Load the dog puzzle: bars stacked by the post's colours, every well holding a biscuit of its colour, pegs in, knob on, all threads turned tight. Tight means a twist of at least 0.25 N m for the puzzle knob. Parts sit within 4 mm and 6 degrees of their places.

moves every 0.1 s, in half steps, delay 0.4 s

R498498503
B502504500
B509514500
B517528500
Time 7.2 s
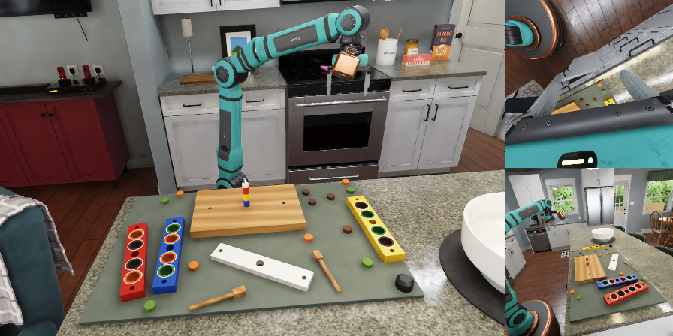C529 R573582529500600500597500475110

B525540500
B529547500
B530549500
B527545500
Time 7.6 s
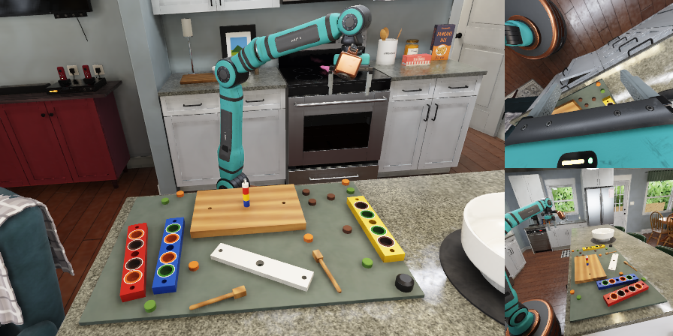C529 R575582527500600500597500475110

B522537500
R495494507 B515524501
hold
hold
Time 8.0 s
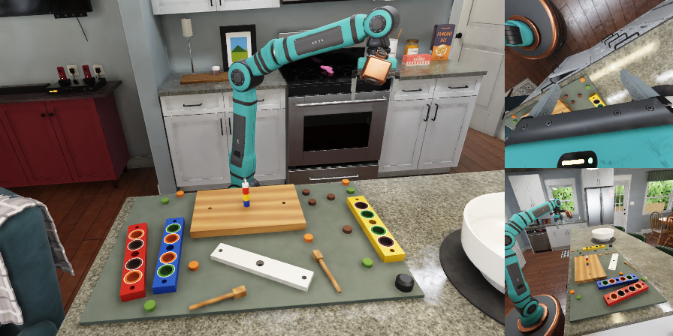C529 R593583508500600500597500475110

hold
hold
hold
hold
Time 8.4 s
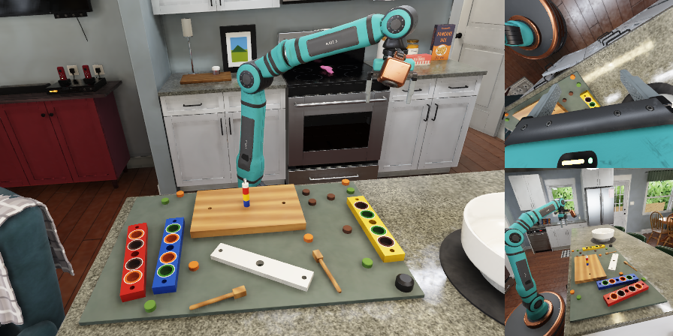C529 R598583503500600500597500475110

hold
R494498501500500500463
R480504491
R457508478500498500500
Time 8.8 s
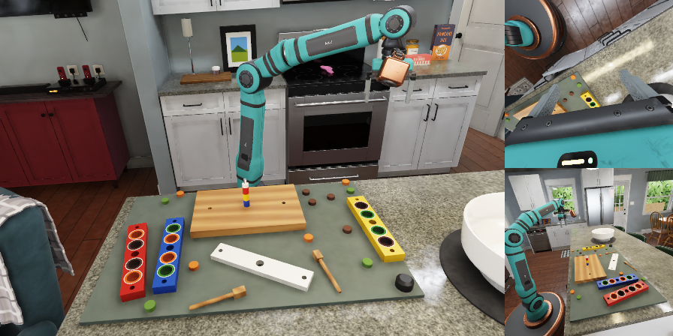C529 R598583503500600500597500475110

R426516459500496500500
R402522444500494500500
R385526435500492500500
R375530428498492499500
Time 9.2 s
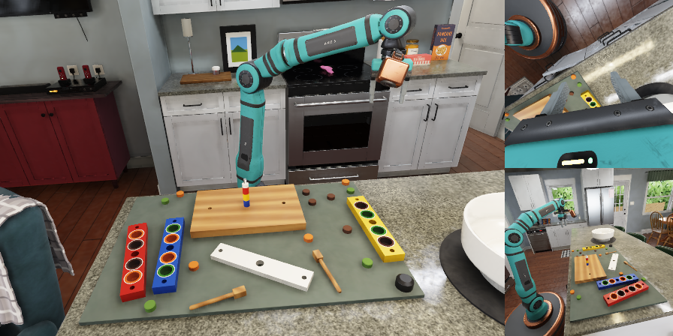C529 R596583502500600500597500475073

R370532424497492501500
R367532422497492501500
R367532422499492502500
R365532421499492502500
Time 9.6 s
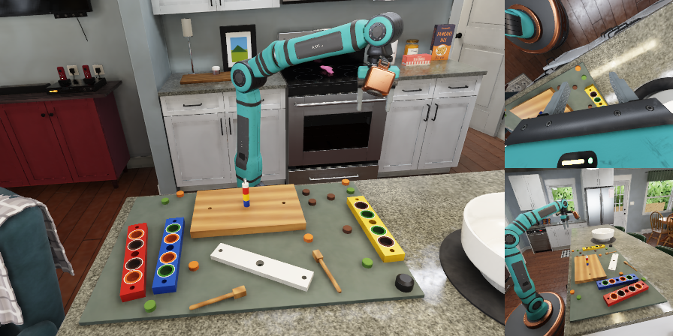C529 R580587492500600501598500479073

R365532421499492502500
R365532421497492501500
R365532421497492501500
R365532421499492502500
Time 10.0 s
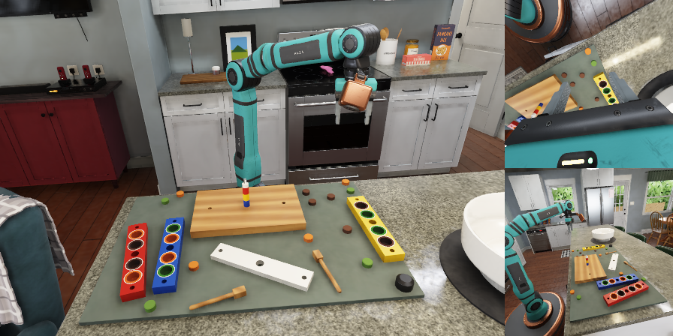C529 R561592480500600501598500483073

R365532421499492502500
R366532419499492502500
R365532421499492502500
R365532421499492502500
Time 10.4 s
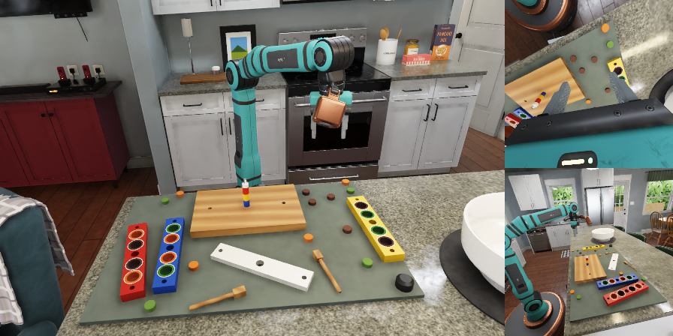C529 R541598468501600501599499487073

R365534421499492502500
R366534419499492502500
R365532421499492502500
R366532419499492502500
